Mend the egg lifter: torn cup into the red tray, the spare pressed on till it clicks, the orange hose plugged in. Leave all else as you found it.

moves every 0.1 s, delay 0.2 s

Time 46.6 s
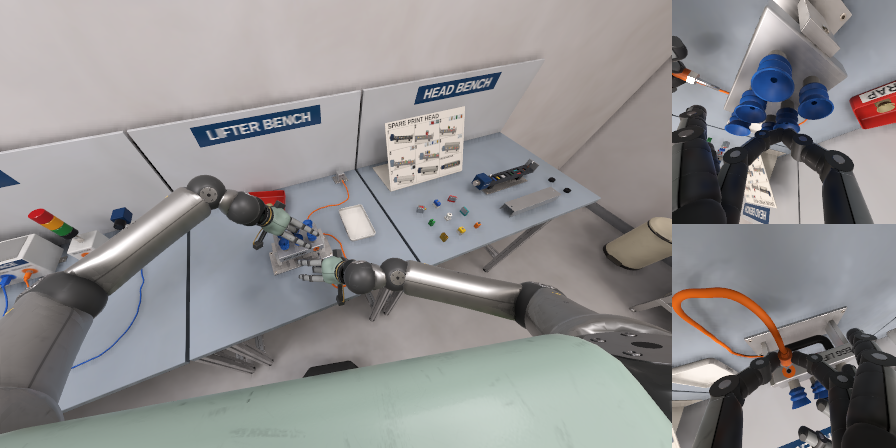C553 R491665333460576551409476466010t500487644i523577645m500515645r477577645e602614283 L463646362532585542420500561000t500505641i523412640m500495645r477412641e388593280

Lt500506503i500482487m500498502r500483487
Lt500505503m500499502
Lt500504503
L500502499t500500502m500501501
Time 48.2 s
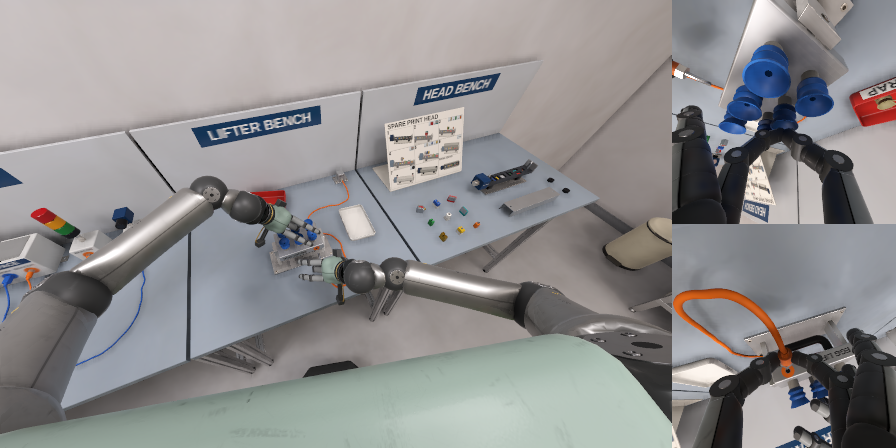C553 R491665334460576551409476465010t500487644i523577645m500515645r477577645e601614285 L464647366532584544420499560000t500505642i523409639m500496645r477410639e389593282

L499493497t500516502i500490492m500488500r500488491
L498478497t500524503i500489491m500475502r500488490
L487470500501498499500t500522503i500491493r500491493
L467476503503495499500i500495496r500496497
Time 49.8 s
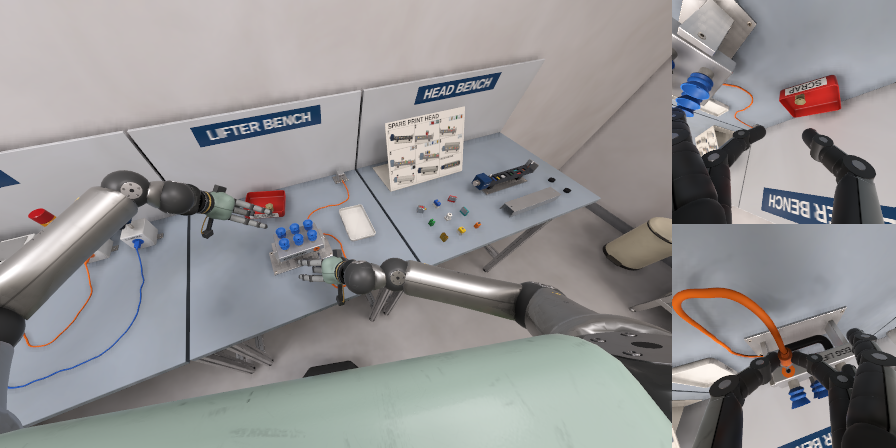C553 R491665333460576551409476466010t500487644i523577645m500515645r477577645e602614283 L424635371526579556409500542041t500530645i523397629m500471647r477397629e372585264

hold
L502499498
hold
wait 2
R498499502499500499500
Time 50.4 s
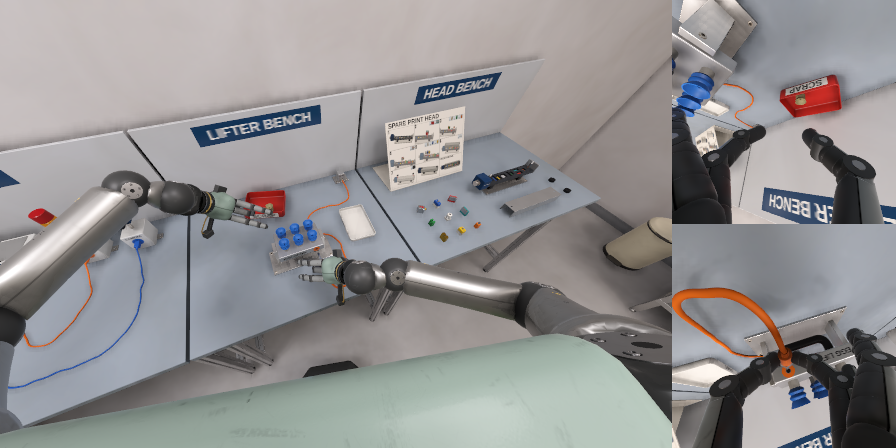C553 R491665333460576551409476466010t500487644i523577645m500515645r477577645e602614283 L424635371526579556409500542041t500530645i523397629m500471647r477397629e372585264

R497498505497501499500
R497498507
R497498507
R498499507
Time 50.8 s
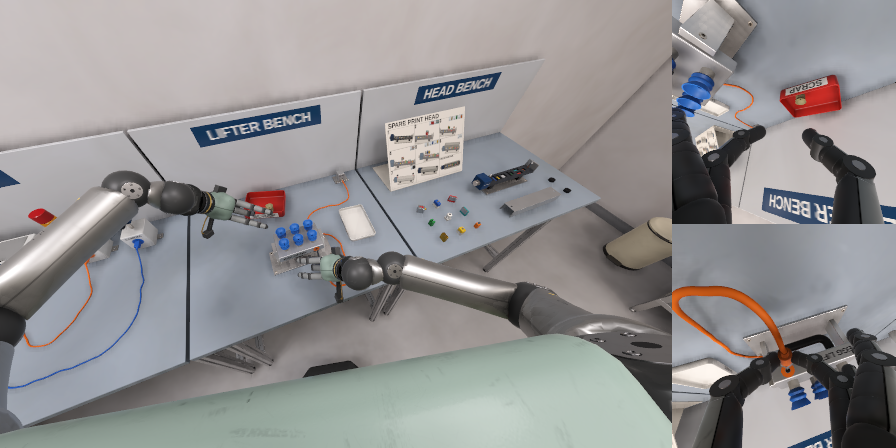C553 R490665335461578550409476467010t500487644i523577645m500515645r477577645e600615284 L424635371526579556409500542041t500530645i523397629m500471647r477397629e372585264

R498499507
R498499507
R497499508
R497500509
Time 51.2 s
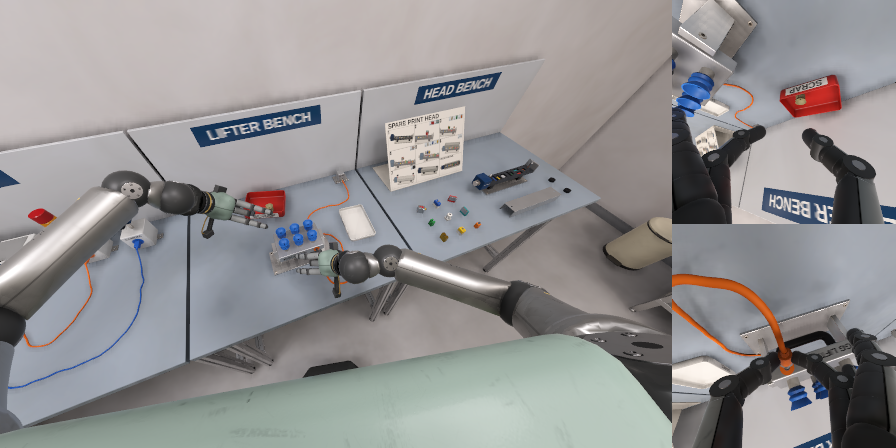C553 R489665338461578550409476467010t500487644i523577645m500515645r477577645e597616285 L424635371526579556409500542041t500530645i523397629m500471647r477397629e372585264

R496499512t500519490m500470484r500501500
R495499515t500523488i500501500m500466481
R495500515t500526485m500462476
R495499516t500529482m500458471
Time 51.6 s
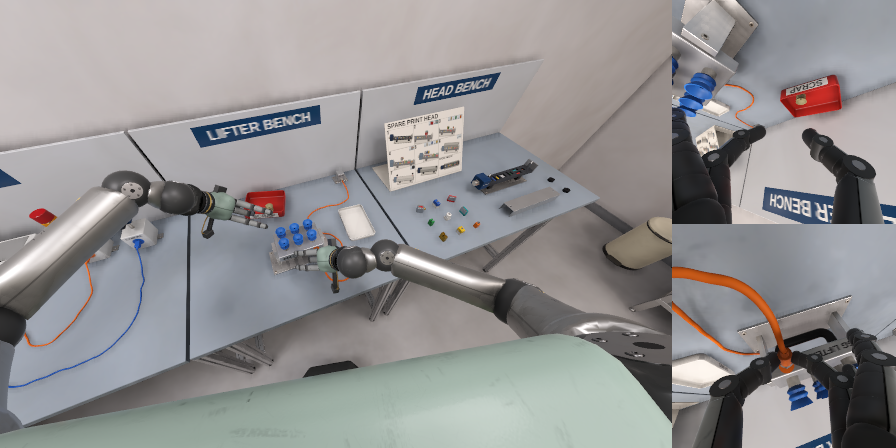C553 R487665342461578549409476467009t500488644i523577645m500514645r477577645e594616287 L424635371525579556409500542041t500530645i523397629m500471647r477397629e371585265

R493499519t500532480m500454467
Rt500533478m500453464
Rm500453465
R498499506
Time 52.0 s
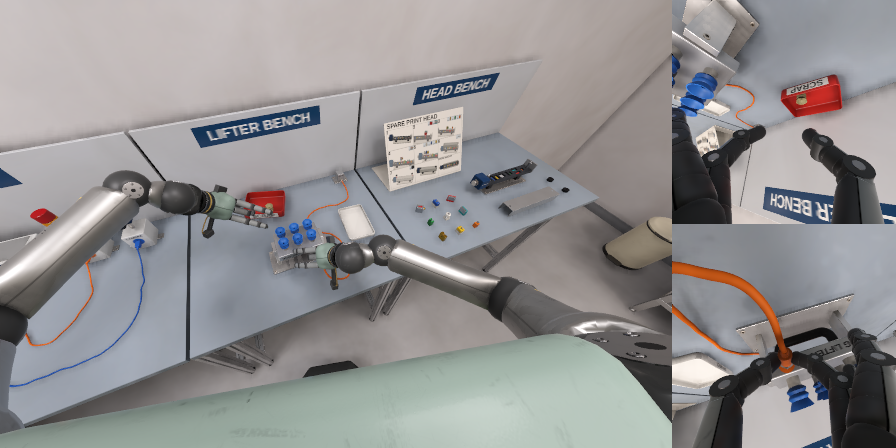C553 R486664345461578549409476466008t500488643i523578645m500514645r477578645e592617289 L424635372525579556409500542041t500530645i523397629m500471647r477397629e371585267

R499499501
R500500499
R501500497
hold
